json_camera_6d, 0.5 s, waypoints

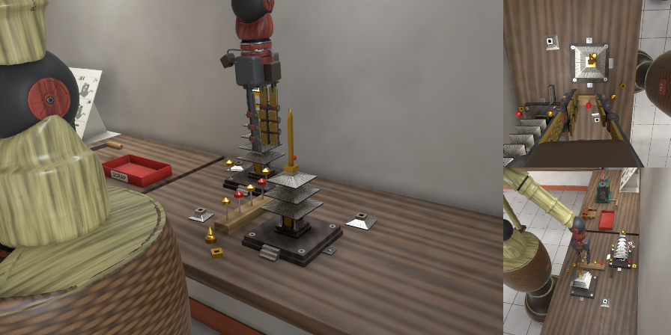R 25 -62 998, 8 93 35, -60 32 -73, 35. Base. Camera 514, -5 -93 -35
{"arm": {"position": [0.025, -0.062, 0.998], "rotation": [0.793, 0.147, -0.591, -0.603, 0.323, -0.729], "gripper": 0.035}, "base": [0.000, 0.000, 0.000]}

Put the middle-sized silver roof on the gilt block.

{"arm": {"position": [-0.064, -0.162, 1.139], "rotation": [0.845, -0.054, -0.532, -0.485, 0.342, -0.805], "gripper": 0.035}, "base": [0.000, 0.000, 0.000]}
